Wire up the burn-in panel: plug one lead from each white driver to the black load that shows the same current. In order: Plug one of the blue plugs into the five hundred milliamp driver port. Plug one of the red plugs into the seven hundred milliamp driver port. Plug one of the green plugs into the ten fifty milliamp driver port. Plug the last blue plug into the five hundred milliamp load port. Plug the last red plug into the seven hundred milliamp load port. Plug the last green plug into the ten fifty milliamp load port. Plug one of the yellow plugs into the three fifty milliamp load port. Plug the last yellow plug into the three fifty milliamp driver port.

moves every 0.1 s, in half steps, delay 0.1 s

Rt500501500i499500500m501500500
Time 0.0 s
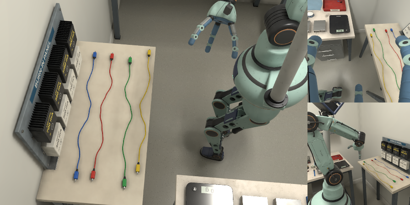C560 R555700424473561426420528553142t500418647i571541647m429541647e651625471

Rt500512500i490494500m510494500
hold
Rt500511500i491495500m509495500
Rt500507499i491495499m509495499
Rt500506500i491495500m509495500
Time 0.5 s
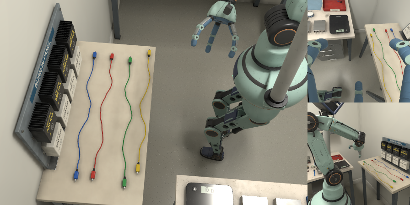C560 R555700424473561426420528553123t500431647i560535647m440535647e651625471

Rt500505500i491495500m509495500
Rt500506500i490494500m510494500
Rt500507500i490494500m510494500
Rt500508500i490494500m510494500
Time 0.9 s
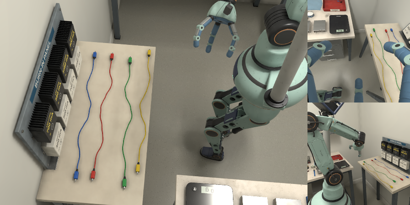C560 R555699424473561426420528553101t500438647i549528647m451528647e651625471

Rt500508500i490494500m510494500
Rt500508500i490494500m510494500
Rt500508500i490494500m510494500
Rt500508500i489494500m511494500
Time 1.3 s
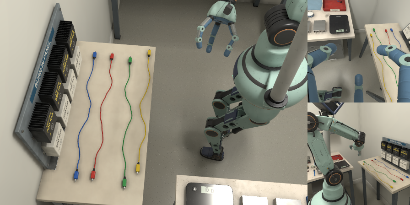C560 R555699424473561426420528553076t500448647i537521647m463522647e651625471

Rt500511500i489494500m511494500
Rt500512500i489494500m511494500
Rt500512500i489494500m511494500
Rt500512500i490494500m510494500
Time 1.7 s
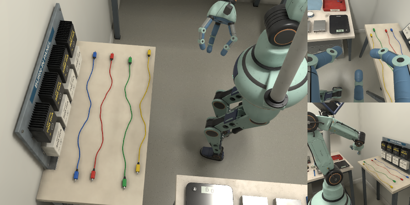C560 R555699424473561426420528553053t500459647i527516647m473516647e651625471

Rt500513500i495497500m505497500
Rt500513500i496497500m504497500
Rt500507500i498499499m502499499
Rt500511496i483490492m517490492
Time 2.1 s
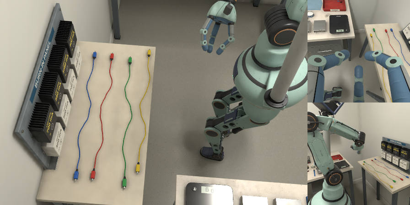C560 R555699424473561426420528553030t500474647i518511647m482511647e651625471

Rt500504500i499499500m501499500
Rt500513495i485492492m515492492
Rt500498502i506503503m494503503
Rt500498501i506504502m494504502
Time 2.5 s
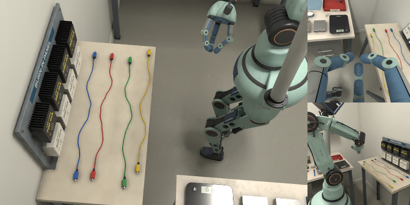C560 R555699424473561426420528553006t500485644i508505643m492505643e651625471

hold
hold
Ri502501501m498501501 B501502501
B502507503
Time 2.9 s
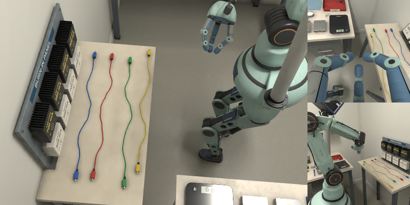C560 R555699424473561426420528553021t500481646i516509646m484509646e651625471

B504514507
R497500496 B506521510
B508526512
B510530514
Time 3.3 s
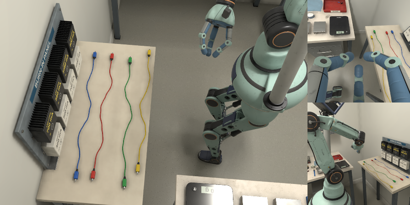C560 R552699417474561425419528551022t500481646i516510647m484510647e646625464

B511532516
B511534517
B510533516
B509531515
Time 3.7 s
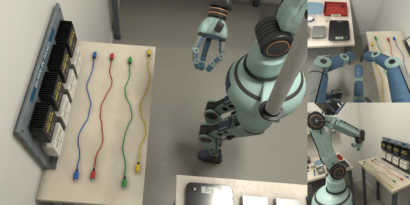C560 R545699401478561424416528547022t500481646i516510647m484510647e637625453

B508527513
B507523511
B506518508
B504511505
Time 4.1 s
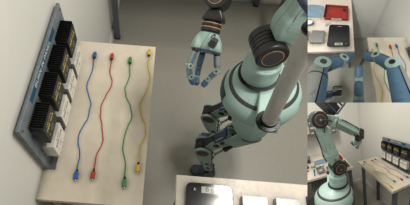C560 R540699388481561423415528544022t500481646i516509647m484510647e631625445

hold
hold
hold
hold
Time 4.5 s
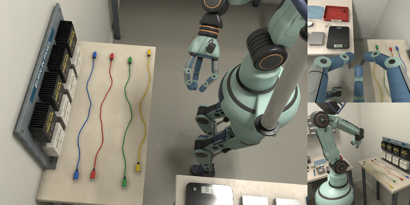C560 R540699386481561423414528543022t500481646i516509647m484510647e630625444

hold
hold
R493500501499504497500
R474502502498512495500
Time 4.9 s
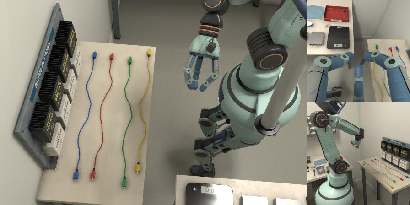C560 R540699387481561423414528543022t500481646i516509647m484510647e630625444

R449504502498524492500
R422506506496536486500
R400510510494548481500
R378516517492560477500
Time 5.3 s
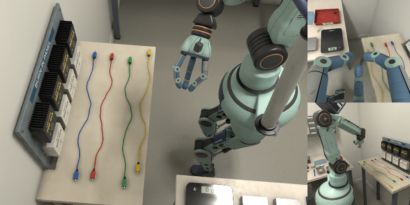C560 R526700388471561427428537559022t500481646i516509647m484509647e620623444

R362522526488572476500
R350530536485584474500
R346540547481592472500
R344554560478600473500
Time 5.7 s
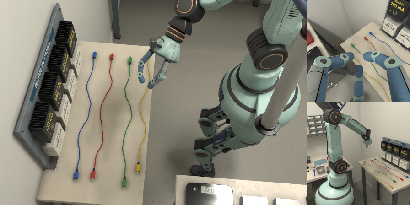C560 R499705393450563440469552580022t500481646i516509647m484509647e606623442

R349566571475606475500
R359576582473612479500
R381586588473614483500
R403592593474616489500
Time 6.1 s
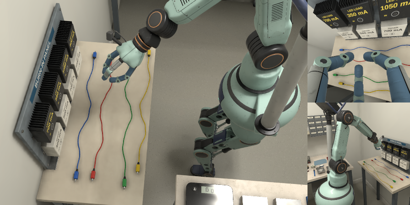C560 R463722411429567481547566558022t500481646i516509647m484509647e574630437

R425594594477616497500
R449596591480614503500
R476596584486606509500
R498592576493600512500
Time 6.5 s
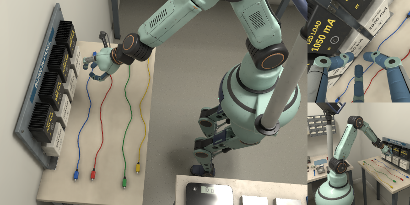C560 R449743432435570528571570492022t500481646i516509647m484509647e552643431

R515582565499592515500
R527572555502582517500
R533560545506570519500
R535550532509556518500
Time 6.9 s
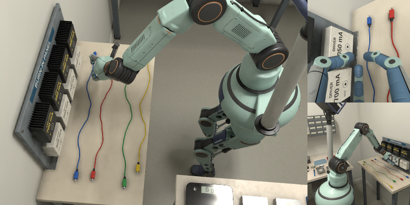C560 R453758446454566560548575454022t500481646i516509647m484509647e540655426

R531538523509544514500
R526528516508534511500
R518518509505522507500
R509508505504510502500
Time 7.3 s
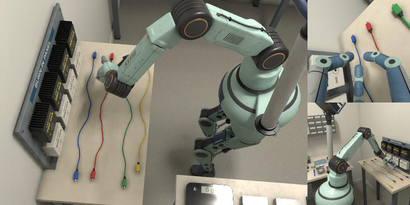C560 R460767452472557577520582447022t500481646i516509647m484509647e532666422

R504502502502504501500
hold
hold
R488492510
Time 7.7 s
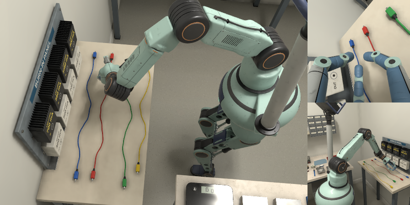C560 R461768452474556579517583447022t500481646i516509647m484509647e532667422

R473486522
R453498538
R438520549
R442542550
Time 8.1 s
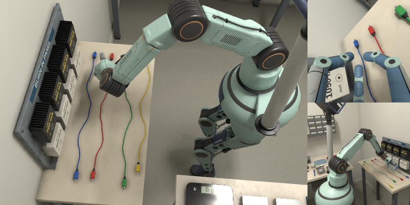C560 R454767458474556579517583447022t500481646i516509647m484509647e528672426

R453554545500500500500
R473546529
R490534515
R497518505500498500500
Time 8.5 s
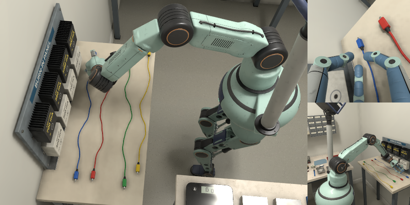C560 R446776466475556579517583446022t500481646i516509647m484509647e523681429

hold
hold
hold
R496504516500504500500
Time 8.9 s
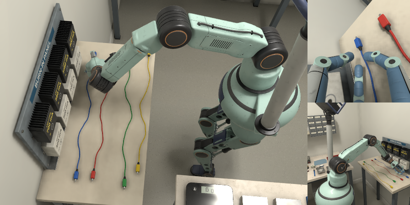C560 R445778467475556579518583447022t500481646i516509647m484509647e523682429

R492510532497506501500
R489516537497506501500
R491518534
R495516522
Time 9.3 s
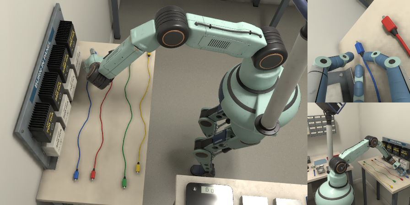C560 R444781473478557579515582445022t500481646i516509647m484509647e521685432

R498514508t500504500i496498500m504498500
R499510502500500500500
R500506500t500504500i496497500m504497500
R500506500t500504500i495497500m505497500
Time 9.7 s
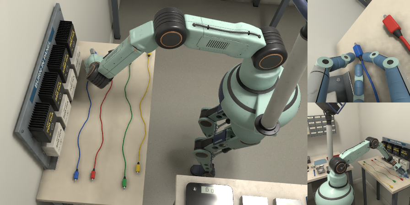C560 R443784475478557579515582445014t500485646i513508647m487507647e520688434

R500506500t500504500
R500506500t500504500i495498500m505498500
R500506500t500504500i495498500m505498500
Rt500504500i495499500m505499500
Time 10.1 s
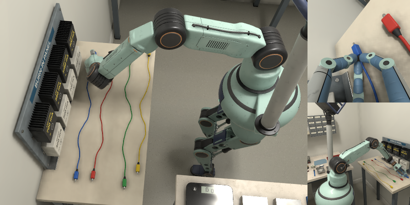C560 R443785475478557579515582445004t500489646i509503647m491503647e520689434

Rt500504500i494499500m505499500
Rt500505500i493499499m506499499
Rt500505500i493498499m507498499
Rt500506500i492498499m508498499
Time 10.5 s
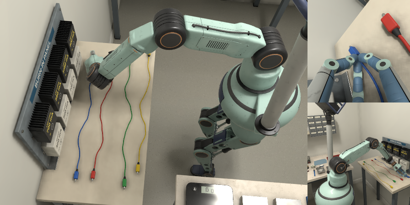C560 R443785475478557579515582445001t500491648i508502648m492502648e520689433

R506496501t500507496i490497495m509497495
R521482500500496500500t500510495i486495493m513495493
R540464497501490498500t500511495i485493492m514494492
R566448492502482496500t500511495i485493492m515493492
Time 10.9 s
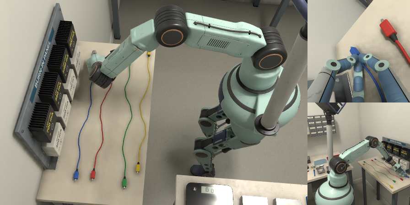C560 R447781475475557578518582446000t500493648i507503649m493503649e523682434

R584448488502476496500t500511495i484492491m516492491
R594456484502474496500t500512494i483491490m517491490
R599464485502474496500t500513493i482490489m518491489
R601472484502474496500t500514493i481490488m519490488
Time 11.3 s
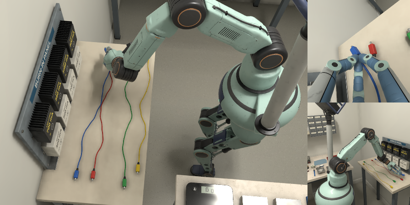C560 R467771472461556573529583452000t500494648i506503649m493503649e535660434

R600478483505476496500t500514492i480489487m520490487
R601478481505476496500t500515492i479489486m521489487
R590478471504476497500t500515491i478488485m522488485
R578480451504474497500t500516491i477487484
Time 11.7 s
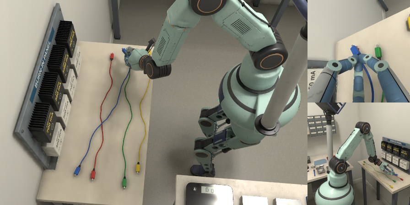C560 R487766466448555566539583461000t500495648i506503649m494503649e545648433

R546484431504474497500t500517490i476487483m524487483
R503492418504474497500t500518489i475486481m525486482
R470498412505474498500i474485481m525486481
R451502413505474498500t500519488i473485479m526485480
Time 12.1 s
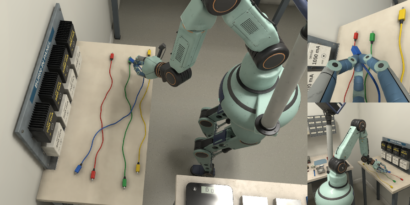C560 R490763449437554556547584473000t500495647i506503649m494503649e549646426

R446504419503474499500t500520487i472484478m527485479
R444504418503472499500t500521487i472484477m528484478
R444502418503472499500t500521486i471483476m529484477
R442504417503472499500t500522486i470482475m530483476
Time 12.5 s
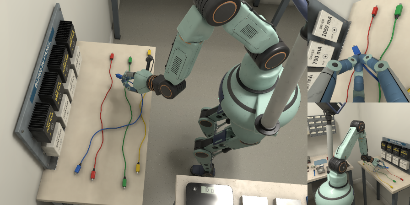C560 R478764430427553544552584486000t500495647i506503649m494503649e548649419

R443504420503474499500t500523485i469482474m531482474
R444502418504472502500i468481473
R443502420504472502500t500524484i467481472m532481472
R443504420504472500500t500525483i467480470m533481471
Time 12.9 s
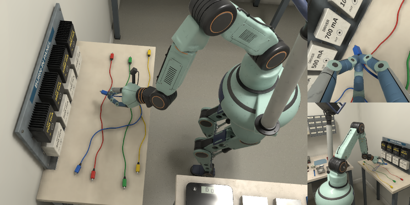C560 R465765412420552530554584499000t500495647i505504649m494503649e545653414

R440506425502472501500t500525482i466480469m534481470
R436508432502474501500t500526482i465480468m534480469
R440506448502480501500t500527481i465479467m535480467
R453506473t500527480i464479465m536479466
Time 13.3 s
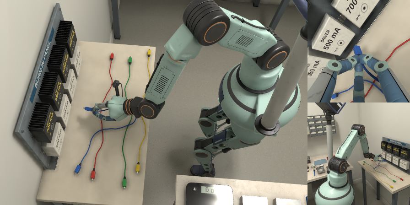C560 R452766397416551517553584510000t500495647i505504649m494503649e541659411

R471506491t500528480i463478464m537479465
R488502498t500528479i463478463m537478464
Rt500529478i462477461m538478462
R500500500500498500500i461477460m538478461
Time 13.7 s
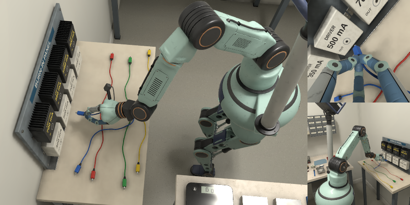C560 R448767395415551516553584511000t500496647i505504649m494503649e540661411

Rt500530477i461477459m539477460
Rt500531476i460476458m540477459
Rt500531475i460476456m540477457
Rt500532475i459476455m541476456
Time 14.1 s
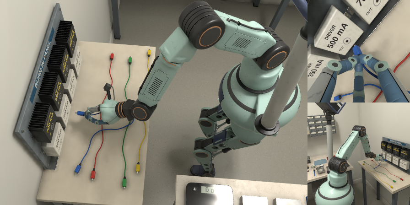C560 R448767395415551515553584511000t500496647i505504649m494503649e539661411

Rt500533474i458475454m541476455
R499500502501498503500t500533473i458475452m542476453
R492500502500492509500i457475451m542475452
R487500502500486513500t500534472i457474450m543475451
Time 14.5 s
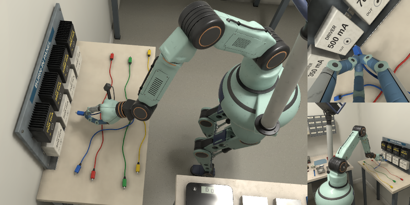C560 R447767395413548513550586513000t500496647i505504649m495504648e539661412

R486502501501482516500t500535471i457474448m543475449
R487502500501484516500t500535470i456474447m544474448
R487500500500490509500t500536469i456474445m544474446
R487500500t500536468i455473444m544474445
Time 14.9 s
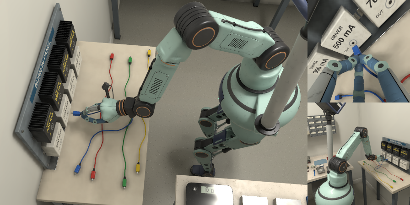C560 R444767395408540503539590518000t500496647i505504649m495503648e536664414

R487498502i455473443m545474444
R490500502t500537467i455473442m545474443
R490500502t500537466i454473440m545473441
R490500502t500538466i454473439m546473440
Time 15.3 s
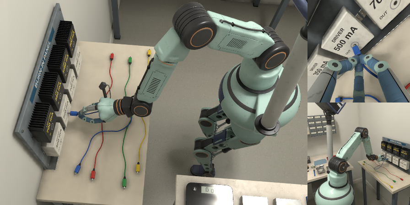C560 R441767395408539503539590518000t500496646i505504649m495504648e535665414

R490500502
R489500499
R491500500t500537466
hold
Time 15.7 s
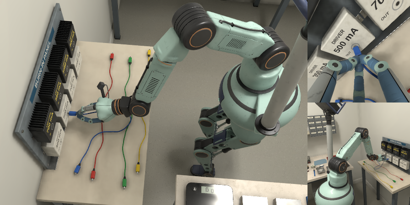C560 R440767395408540503539590518000t500497646i505504649m495504648e535666414

hold
R493500501499504511500
R491502500500506521500
R489504499500506525500
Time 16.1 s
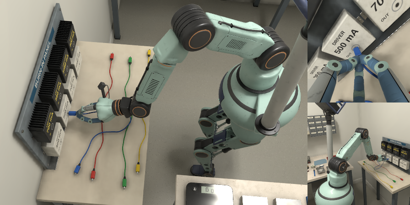C560 R440767396406533505533593517000t500497646i505505649m495504648e533668413

R487502500500506525500
R486502501500506525500
R484502501500506525500
R482502500501504516500
